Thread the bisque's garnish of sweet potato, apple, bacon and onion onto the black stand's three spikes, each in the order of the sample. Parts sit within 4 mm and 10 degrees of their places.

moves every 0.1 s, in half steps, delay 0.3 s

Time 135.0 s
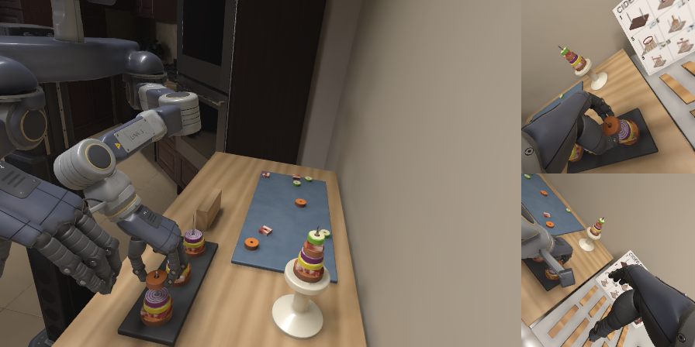C525 R450567315500600501598500517096t515488623i521606624m504606625r487607622l472604602e373569324 L465610357500600500400500500030t515477625i524433626m506433626r490457556l478458551e457551434

hold
hold
hold
L498500504t500495499i500503499m500502499
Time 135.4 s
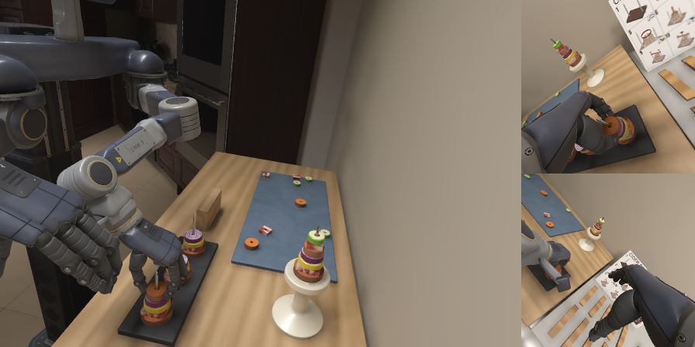C525 R450567315500600501598500517096t515488623i521606624m504606625r487607622l472604602e373569324 L465615357500600500400500500030t515477625i524433626m506433626r490457556l478458551e457554433

Lt500499500i500500501m500501500
Lt500501500i500498500m500498500
L498496504t500503500i500497500m500497500
L498486504t500504500i500496499m500496500
L498470504t500507500i500491500m500491500r500501502l500501501
L498450504t500504500i500493500m500493500r500504504l501502505
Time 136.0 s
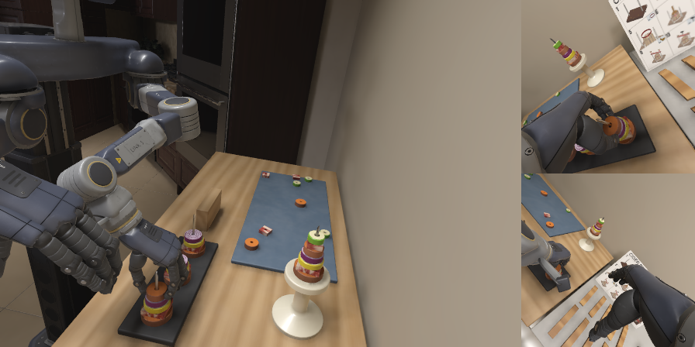C525 R450567315500600501598500517096t515488623i521606624m504606625r487607622l472604602e373569324 L465615357500600500400500500032t515479625i524431626m506432626r490457556l478458551e456554433

L500434504r500501505l500501504
L507420514t500499500r500501503l501502504e509458510
L516418529r500499505l501501504e521450522
L535442555l501501504
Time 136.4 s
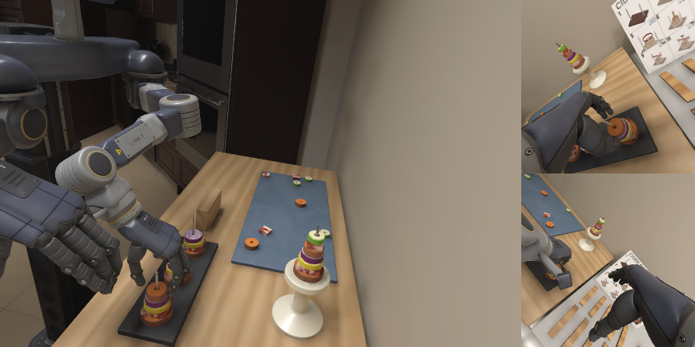C525 R450567315500600501598500517096t515488623i521606624m504606625r487607622l472604602e373569324 L465610357500600500400500500046t515484625i524424626m506424626r490458557l478460552e457551434

L550474579l500499503
L560492590r500500502l500500502
L560498590l500500501e565488581
L559500590r500501501e555484584
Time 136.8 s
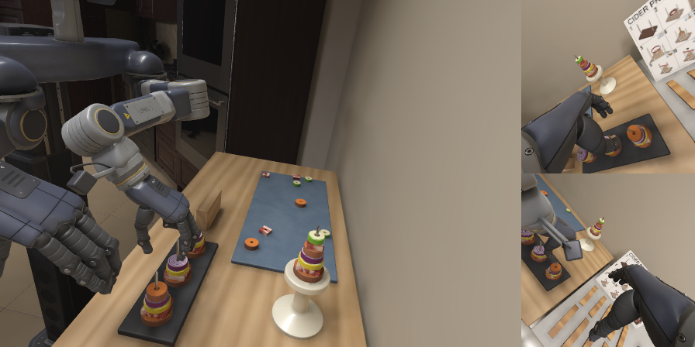C525 R449567315500600501598500517096t515488623i521606624m504606625r487607622l472604602e373569324 L469594363500600500400500500046t515484625i524423626m506423626r490459563l479461558e463542439

L556500591r500501501
L557502589
L559502590500500500500e536498591
L559506590e529498592
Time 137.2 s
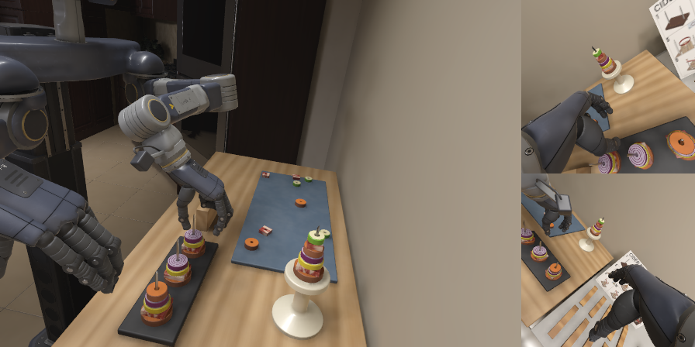C525 R450567315500600501598500517096t515488623i521606624m504606625r487607622l472604602e373569324 L482594382500600500400500500046t515484625i524422626m506423626r490459565l478461560e478539458

L559506590e522498593
L559508590e515500594
L559508590e509502594
L559512590e502504593
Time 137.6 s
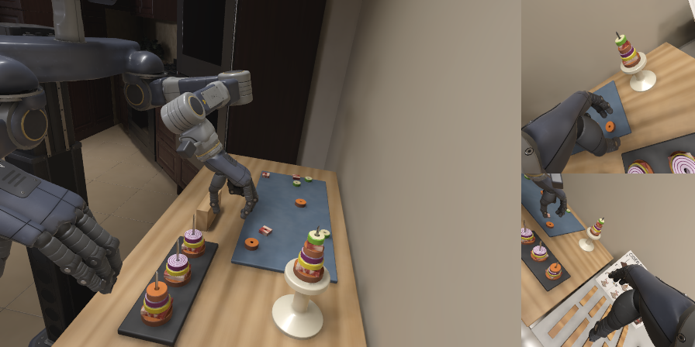C525 R450567315500600501598500517096t515488623i521606624m504606625r487607622l472604602e373569324 L497595403500600500400500500046t515484625i524422626m506423626r490460566l478461560e488539483

L557514589e497508591
L557516589e492512586
L559516588e488514582
L558518587e483512578
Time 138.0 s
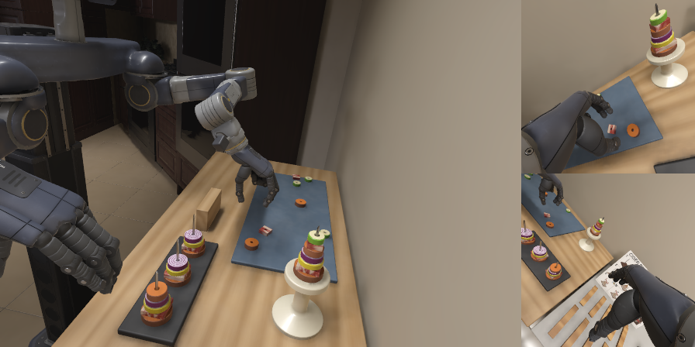C525 R450567315500600501598500517096t515488623i521606624m504606625r487607622l472604602e373569324 L509597420500600500400500500046t515484625i524422626m506423626r490460566l478461560e489539499

L557520589e479512572
L557522589e477514566
L557524589e475520566
L558524587e475518557
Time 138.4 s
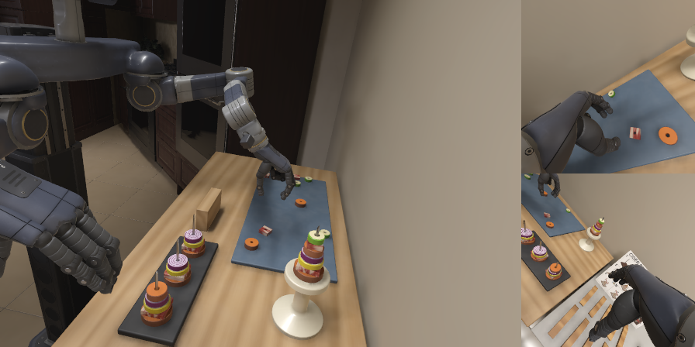C525 R450567315500600501598500517096t515488623i521606624m504606625r487607622l472604602e373569324 L522601438500600500400500500046t515484625i524422626m506423626r490460566l478461560e486541517

L558526587e476522549
L556528586e477522542
L555532584e477520538
L546540573
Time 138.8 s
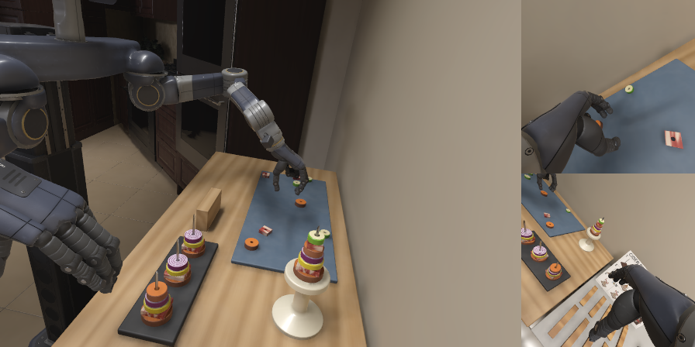C525 R450567315500600501598500517096t515488623i521606624m504606625r487607622l472604602e373569324 L535606457500600500400500500046t515484625i524422626m506423626r490460566l478461560e481545532

L538542558
L523540537
L510532517
L501518507
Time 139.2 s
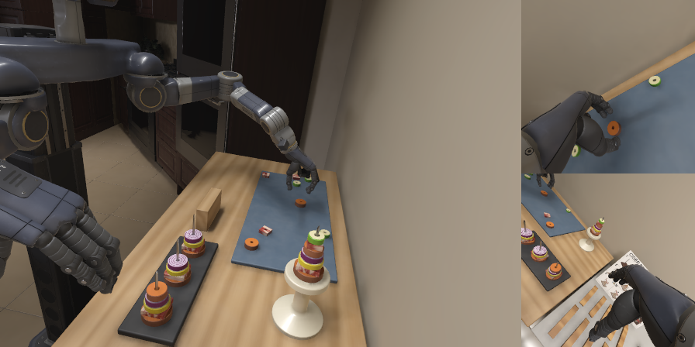C525 R450567315500600501598500517096t515488623i521606624m504606625r487607622l472604602e373569323 L547613474499600500400499500046t515484625i524422626m506423626r490460566l478461560e476550540

hold
hold
hold
hold
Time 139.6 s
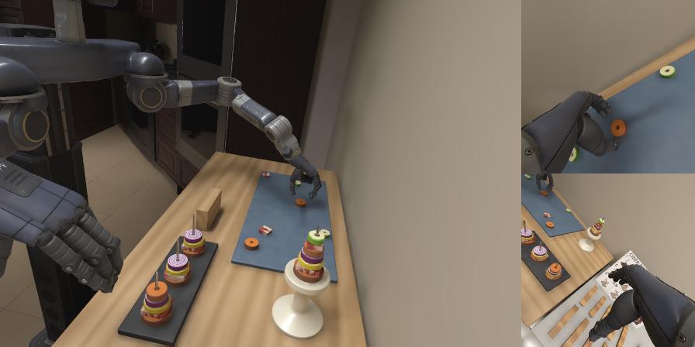C525 R450567315500600501598500517096t515488623i521606624m504606625r487607622l472604602e373569323 L550620479500600500400500500046t515484625i524422626m506423626r490460566l478461560e475555542

L500520500t500495500i500506500m500505500
L498540499i500507500m500506500e506516492
L497542501t500494500i500507500m500506500
L497530501t500495500i500507500m500506500
L497516501t500495500i500507500m500506500
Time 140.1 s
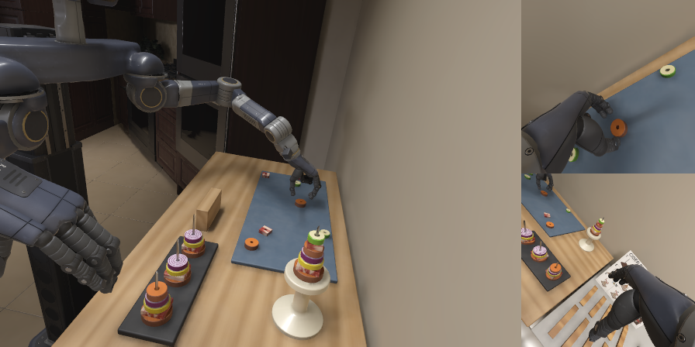C525 R450567315500600501598500517096t515488623i521606624m504606625r487607622l472604602e373569323 L550622479500600500400500500044t515483625i524424626m506424626r490460566l478461560e475556541

Lt500500499i499502500m500506500
Lt501497499i499504499m500502499
L499502502t501492498i499506498m500502498r500500499l500500499
L499488502t501487498i499506498m500503498r500500497l501500497
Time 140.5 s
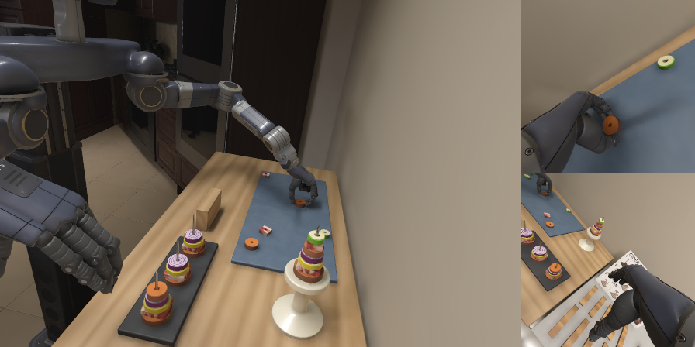C525 R450567315500600501598500517096t515488623i521606624m504606625r487607622l472604602e373569324 L550629479500600500400500500031t514478625i524431626m506431626r490460566l478461560e476559541

L496470500t501488498
L492448494r500500497l501499497
L482436486t501493499i500505499m500502500r500500497l501499497e502462496
L468434464e507458490
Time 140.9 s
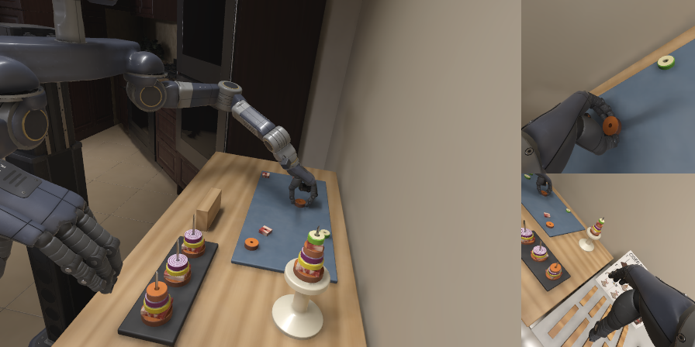C525 R450567315500600501598500517096t515488623i521606624m504606625r487607622l472604602e373569324 L550628479500600500400500500030t515478624i524433626m506433625r490460565l479461558e476558541

L451440443r500500497l500500498e509462484
L441450430r500499498l500499499e516470474
L436458423t501491499m500503499l500499499e522478466
L435464421t501491498i499506499r499499498l500499499e524480460
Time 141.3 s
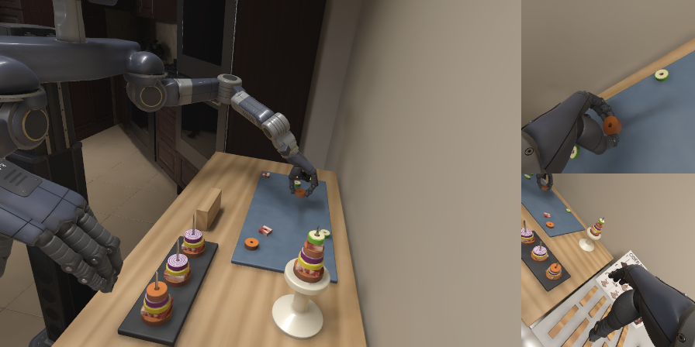C525 R450567315500600501598500517096t515488623i521606624m504606625r487607622l472604602e373569324 L547616475500600500400500500030t515477624i524432626m506432625r490460561l479460555e476551541

L432470422t501490498m500504499l500499498e526480452
L432472422r500499498e526476442
L432472422
L432474422r500499499
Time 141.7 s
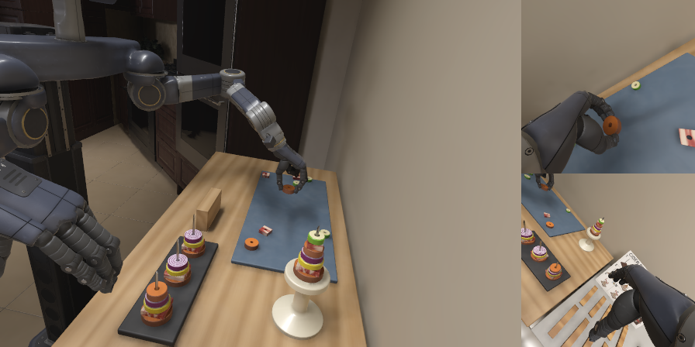C525 R450567315500600501598500517096t515488623i521606624m504606625r487607622l472604602e373569324 L533606459500600500400500500030t515477625i525432626m507432625r490459559l479459553e480545534

L430476421r499499499e523484423
L432478422l500500499e520482417
L433480420t500491499e517490413
L431484419t500492499m500503499e513496412
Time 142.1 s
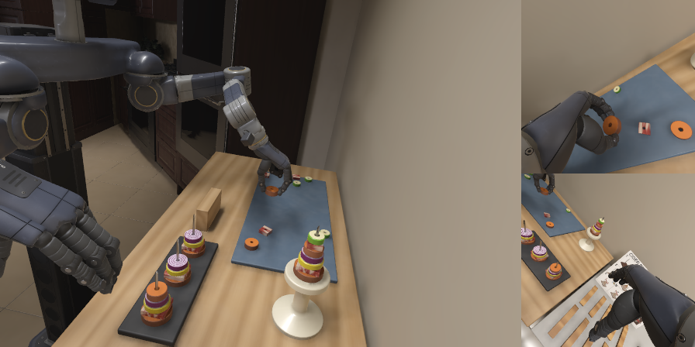C525 R450567315500600501598500517096t515488623i521606624m504606625r487607622l472604602e373569324 L519601442500600500400500500029t515477624i525432626m507432626r490458557l479459552e485541521

L431484419t500493499i499505499r500500501l500500501e506494404
L430488421e499494403
L430492421t501491498e494502401
L430494421t501492499e487502402
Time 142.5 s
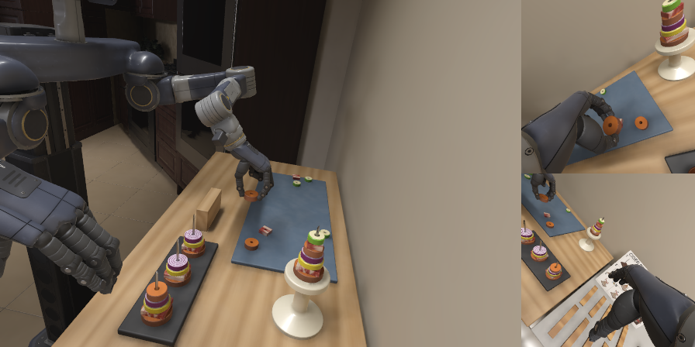C525 R450567315500600501598500517096t515488623i521606624m504606625r487607622l472604602e373569324 L504596424500600500400500500030t514477625i524433626m507432626r489457556l478458551e489539502

L430496421l501501501e479504401
L430498421e471506402
L430500421r500500501e465508406
L436504428t502491498e461508415
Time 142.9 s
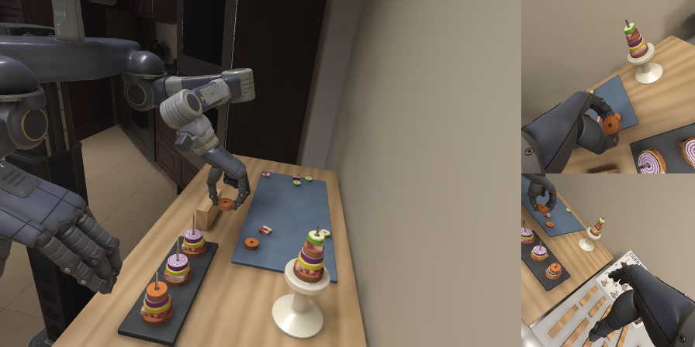C525 R450567315500600501598500517096t515488623i521606624m504606625r487607622l472604602e373569324 L489595406500600500400500500030t514477625i524432626m507432626r490458557l478458552e487538480

L444506438t502492498e462510428
L460512456t502491498e472512450
L476516474t501493499
L489510491
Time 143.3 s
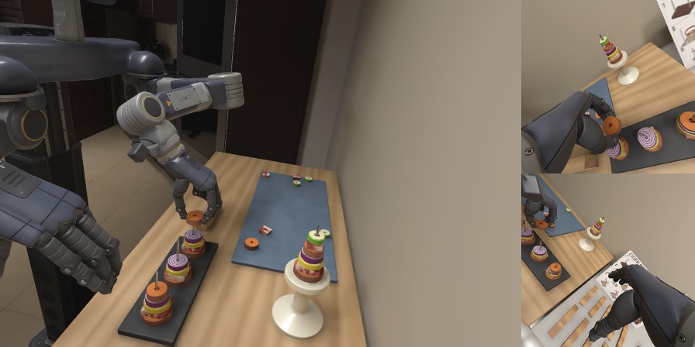C525 R450567315500600501598500517096t515488623i521606624m504606625r487607622l472604602e373569324 L474595389500600500400500500030t514477625i524432626m507432626r490458558l478459553e479539460

hold
Lm499502499
hold
L498500504
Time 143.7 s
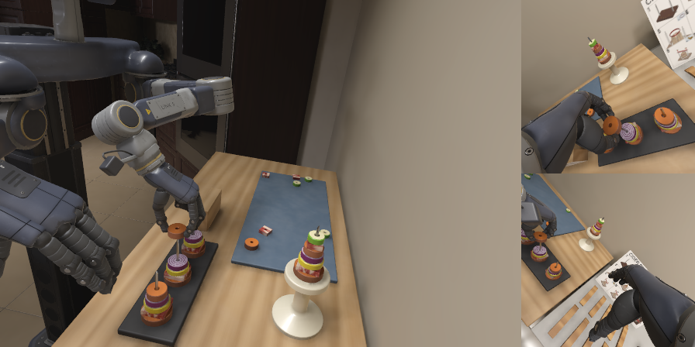C525 R450567315500600501598500517096t515488623i521606624m504606625r487607622l472604602e373569324 L468598382500600500400500500030t515478625i524432626m507433625r490458558l478459553e475541452

L500506504
L502512505
L502518505
L500524504
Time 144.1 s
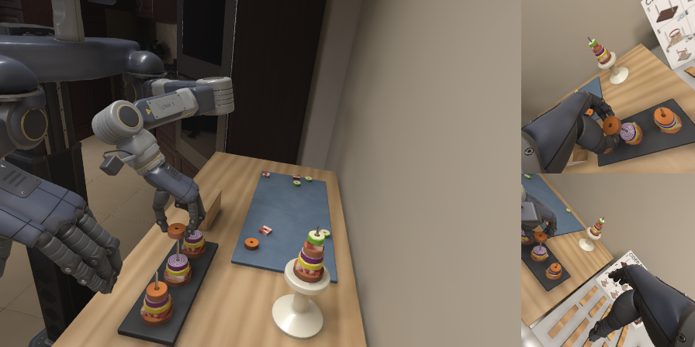C525 R450567315500600501598500517096t515488623i521606624m504606625r487607622l472604602e373569324 L468598382500600500400500500030t515478625i524432626m506433625r490458558l478459553e475541452

L498534504
L499544502
L499552502t499492499e500526496
L498554504e497524492
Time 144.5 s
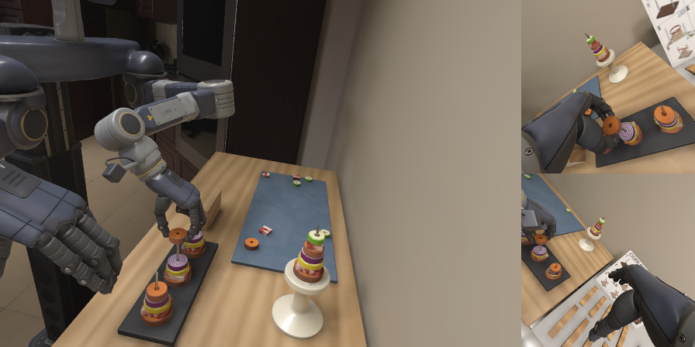C525 R450567315500600501598500517096t515488623i521606624m504606625r487607622l472604602e373569324 L468602382500600500400500500030t515478625i524432626m506433625r490458558l478459553e475544452

L498538504e498518495
L498518504
hold
hold
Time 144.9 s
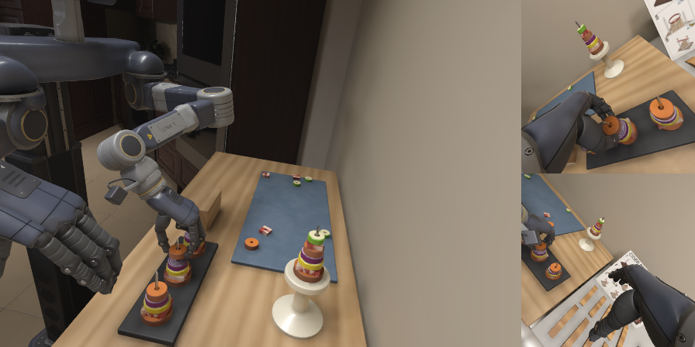C525 R450567315500600501598500517096t515488623i521606624m504606625r487607622l472604602e373569324 L468613382500600500400500500030t514477625i524432626m506433625r490458558l478459553e476549451

hold
L499500502t500496499i499503499m500501500
L499502502t499500500i500501500m500501500
Lt500502500i500498500m500498500
L498496504t500503500i500497500m500497500
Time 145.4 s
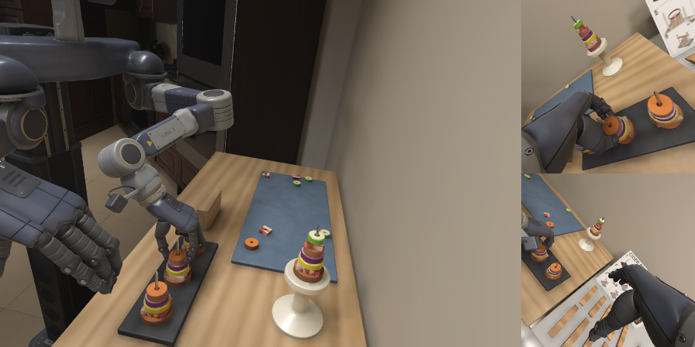C525 R450567315500600501598500517096t515488623i521606624m504606625r487607622l472604602e373569324 L468615382500600500400500500030t514477625i524432626m506432625r490458558l478459553e476550451

L498484504t501504500i500496500m500495500
L498468504t501506500i500491500m500492500r500500502l500500502
L499448502t501504500l501502503
L502432505l501502503e499462506
L510420513i499499499r500502504l501502503e505456518
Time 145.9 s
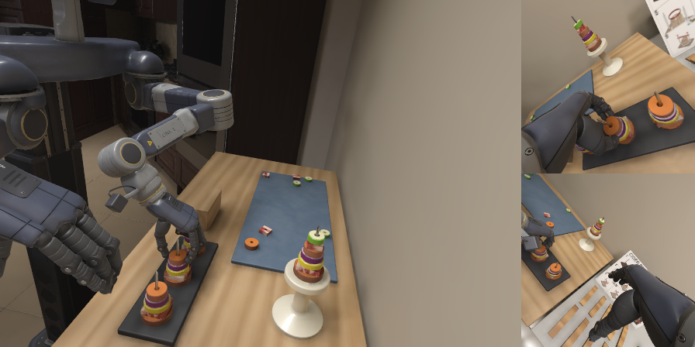C525 R450567315500600501598500517096t515488623i521606624m504606625r487607622l472604602e373569324 L468614382500600500400500500036t513481625i524429626m506429625r490458558l478459553e476550451

L524420526t501500499l500500502e514460533
L550446546r500502503l500500502e527470553
L570478564r500500502e538486576
L579504573r500500502l500500502e538496582
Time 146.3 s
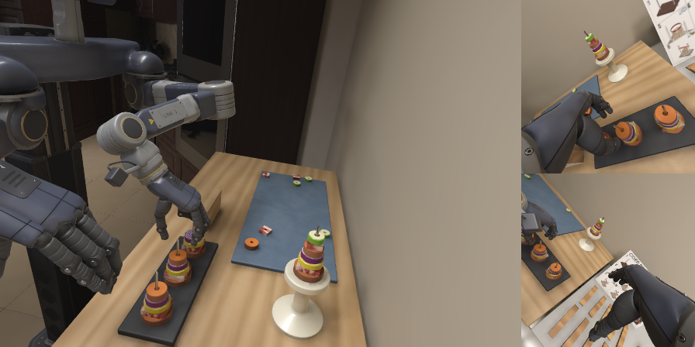C525 R450567315500600501598500517096t515488623i521606624m504606625r487607622l472604602e373569324 L470601383500600500400500500047t514484625i524422626m506423625r490458561l479462556e476543454

L580520571e533506583
L575534568e529516578
L570546564e524524574
L566554562e518526572
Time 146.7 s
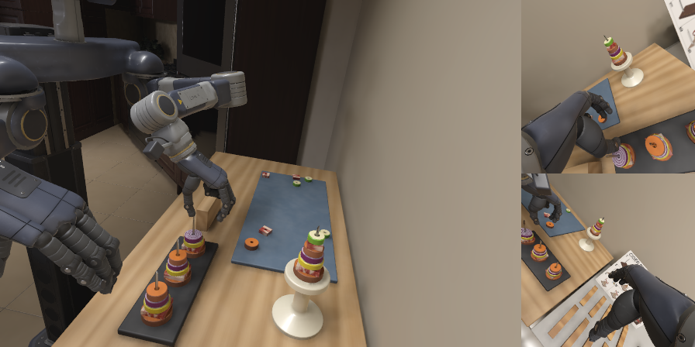C525 R450567315500600501598500517096t515488623i521606624m504606625r487607622l472604602e373569324 L483594395500600500400500500046t515484624i523422625m506423625r490460565l478462558e483539468

L564562559e513528560
L552566550e509534548
L538566537e506532531
L523554523
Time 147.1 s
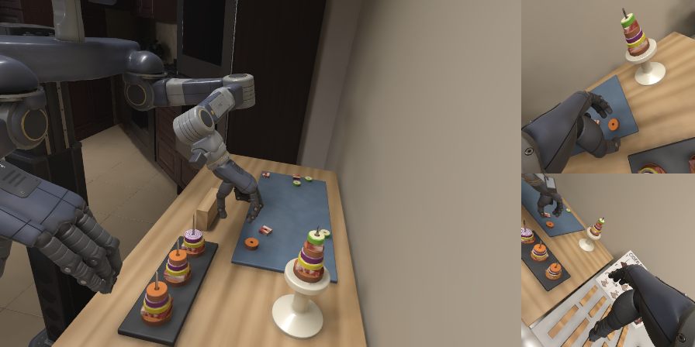C525 R450567315500600501598500517096t515488623i521606624m504606625r487607622l472604602e373569324 L499604408500600500400500500046t515484624i523422625m506423625r490460566l478462559e489543485

L510538511
L502518505
L498504504
hold
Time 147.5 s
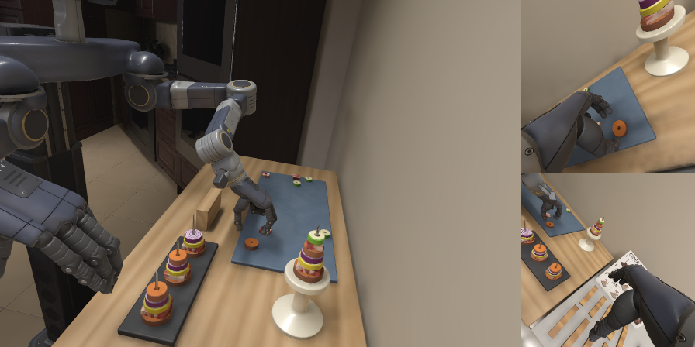C525 R450567315500600501598500517096t515488623i521606624m504606625r487607622l472604602e373569324 L509618416500600500400500500046t515484624i523422625m506423625r490460566l478462559e490549493

hold
L499522502t500496500i500504500m501504500
L499542502m501505500
L497544501t500496500i500504500m500505500e501520492
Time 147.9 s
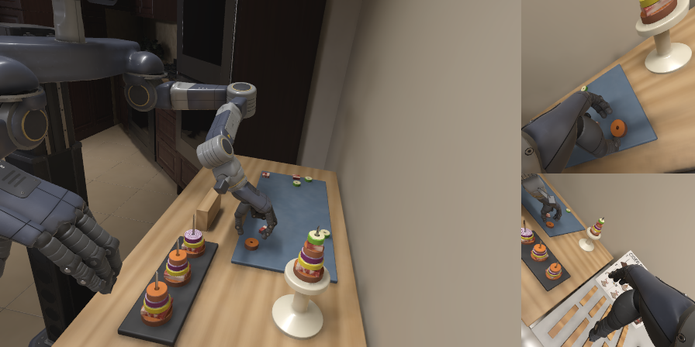C525 R450567315500600501598500517096t515488623i521606624m504606625r487607622l472604602e373569324 L509620416500600500400500500046t515484624i523422625m506423625r490460566l478462559e490551493

L498530504t500496500i500504500m500505500
L498514504i500504500m500505500
Lt500497500i500504500m500505500
Lt500496500i500504500m500505500
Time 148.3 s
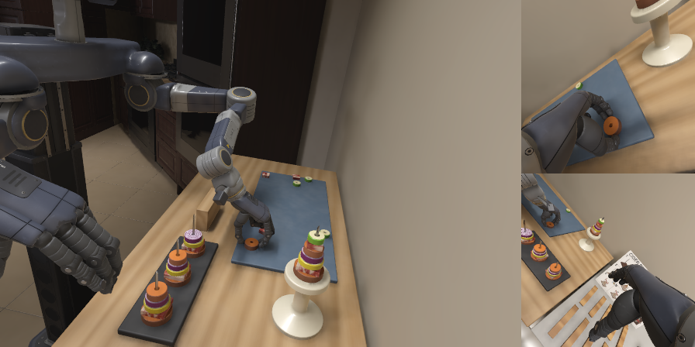C525 R450567315500600501598500517096t515488623i521606624m504606625r487607622l472604602e373569324 L509628416500600500400500500038t515480624i523427625m506428625r490460566l478462559e490554492

L499500502t500501500i500504500m499500500
L499488502i500504500m500499500
L497470503t500497500i500499500m500502500
L493446501t500491499i500501500m500504499r500500498l501499498
